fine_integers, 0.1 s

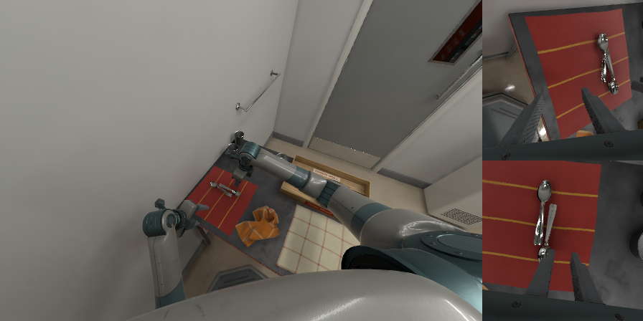R 570 -98 875, 14 15 -98, 74 -68 1, 28. L 429 100 882, 36 -32 -88, 59 -65 48, 68. Base. Head -12 50. Camera 129 -17 1590, 62 -13 -77, -21 -98 0
56982,-9838,87483,-27885,-12286,-2974,2831,42872,10039,88215,24877,9867,3095,6765,0,0,0,-2089,8767

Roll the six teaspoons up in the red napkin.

56876,-13771,87296,-28422,-12822,-822,2832,48094,7858,88457,25098,10532,2699,5665,15,3,1,-2088,8767
